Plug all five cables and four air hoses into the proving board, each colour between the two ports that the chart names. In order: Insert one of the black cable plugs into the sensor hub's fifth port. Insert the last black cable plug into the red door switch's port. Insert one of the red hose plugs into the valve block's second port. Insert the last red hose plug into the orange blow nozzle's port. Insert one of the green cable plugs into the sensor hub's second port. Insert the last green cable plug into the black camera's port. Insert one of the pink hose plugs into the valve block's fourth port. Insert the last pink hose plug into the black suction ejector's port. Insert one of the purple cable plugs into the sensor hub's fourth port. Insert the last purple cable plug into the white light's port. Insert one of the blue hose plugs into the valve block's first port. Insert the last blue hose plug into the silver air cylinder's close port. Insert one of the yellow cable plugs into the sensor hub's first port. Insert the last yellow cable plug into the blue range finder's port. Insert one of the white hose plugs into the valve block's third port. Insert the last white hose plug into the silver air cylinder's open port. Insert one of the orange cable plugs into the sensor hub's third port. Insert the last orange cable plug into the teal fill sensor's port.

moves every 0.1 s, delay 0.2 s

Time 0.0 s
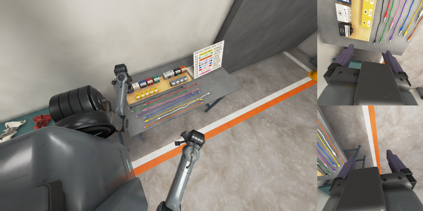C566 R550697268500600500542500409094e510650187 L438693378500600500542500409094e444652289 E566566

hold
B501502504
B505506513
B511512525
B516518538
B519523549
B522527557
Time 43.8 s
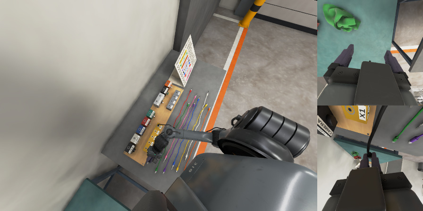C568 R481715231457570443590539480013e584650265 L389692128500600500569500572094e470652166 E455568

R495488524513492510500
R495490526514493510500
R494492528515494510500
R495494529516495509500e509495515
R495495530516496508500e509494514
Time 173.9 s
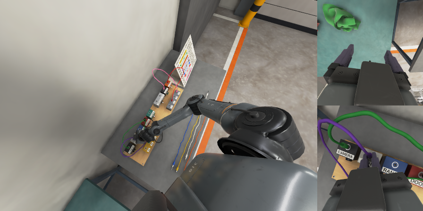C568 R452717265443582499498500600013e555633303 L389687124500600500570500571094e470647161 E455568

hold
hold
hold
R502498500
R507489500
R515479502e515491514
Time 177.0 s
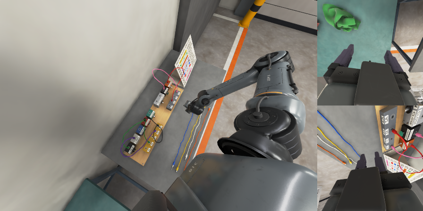C568 R559701333503591542419477555028e614584329 L389692128500600500569500572094e470652166 E455568

R541511528511497488500
R538516527511497488500
R535522525511498487500
R529529522511499487500e479533505
R523535519510499487500e473541503
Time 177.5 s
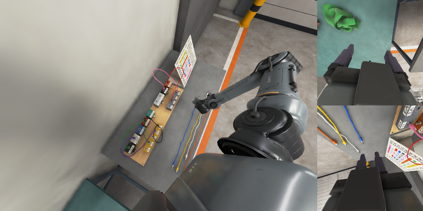C568 R582706349519577561412486545028e615586328 L389692128500600500569500572094e470652166 E455568

R515538515509499489500
R510539508507500491500
R503530504504500495500
R500519501501500498500
R500509501
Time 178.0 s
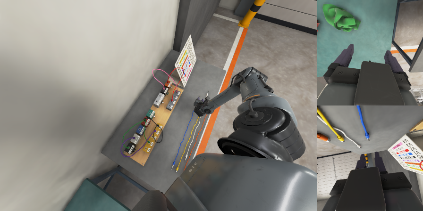C568 R595725359534559574409499542028e603607327 L389692128500600500569500572094e470652166 E455568

hold
R499501500
hold
R500501501
R504508508
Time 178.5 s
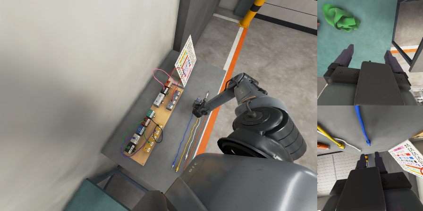C568 R595730359535557574409500542028e600612325 L389692128500600500569500572094e470652166 E455568

R507516516
R508521517
R506522513500501500500
R503518507
R501512503
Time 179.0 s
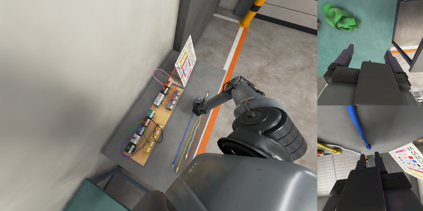C568 R597737365535557574409500542028e598617323 L389692128500600500569500572094e470652166 E455568

R501506501
hold
R501502500499500500472
hold
hold
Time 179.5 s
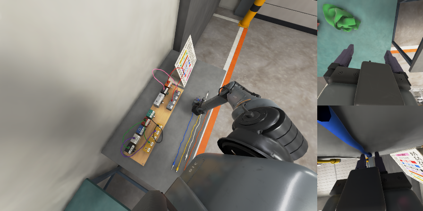C568 R598742367536557574410500543028e595622320 L389692128500600500569500572094e470652166 E455568

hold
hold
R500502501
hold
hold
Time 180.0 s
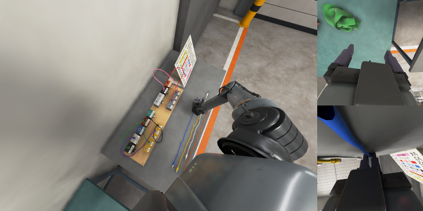C568 R598742367535557574410500543012e595622320 L389692128500600500569500572094e470652166 E455568

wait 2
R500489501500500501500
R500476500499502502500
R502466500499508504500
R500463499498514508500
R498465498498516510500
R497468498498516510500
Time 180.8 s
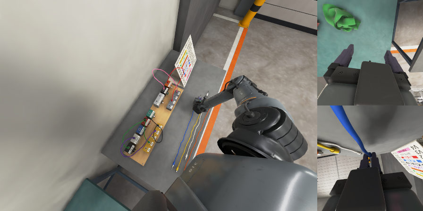C568 R598733367537559571412497548013e601613324 L389692128500600500569500572094e470652166 E455568

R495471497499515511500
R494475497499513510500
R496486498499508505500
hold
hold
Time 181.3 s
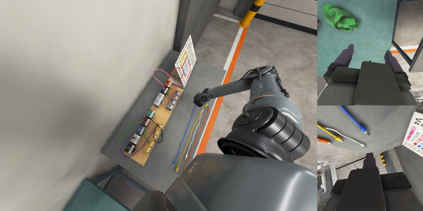C568 R596715365543570557432483572000e613598325 L389692128500600500569500572094e470652166 E455568

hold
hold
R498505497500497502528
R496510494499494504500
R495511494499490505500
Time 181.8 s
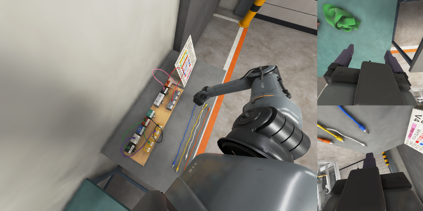C568 R595715365543571557433483572000e613598325 L389692128500600500569500572094e470652166 E455568

R494510495500486506500
R494509495501485505500
R495509494502484502500
R496509494504486497500
R497510494505489492500
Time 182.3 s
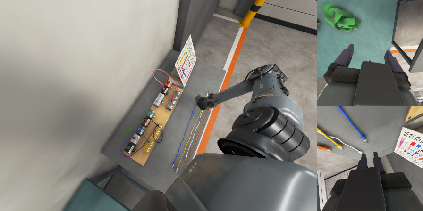C568 R593721362523574564420477555028e614597324 L389692128500600500569500572094e470652166 E455568

R498510495505493488500
R500510497505496486500
R502510499504499486500
R502510500503501487500
R503509503502501491500
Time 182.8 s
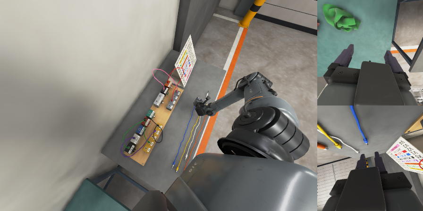C568 R592727359528562573409493541028e608610322 L389692128500600500569500572094e470652166 E455568

R504508504501501495500
R503504503
R500502501
hold
hold
